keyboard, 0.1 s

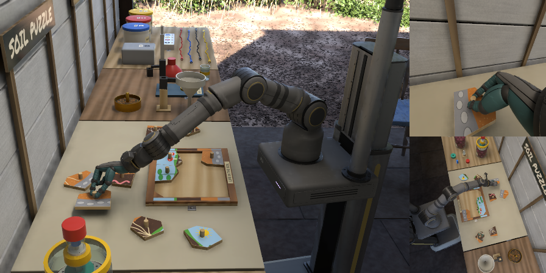R -282 729 1044, -41 72 -56, -81 0 58, 2, tips 13 28 105, 13 47 106, 6 38 53. Base. Camera 1630, 1 46 89, 100 -3 0

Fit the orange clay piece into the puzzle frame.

> d13 r4 w4 q3 x2
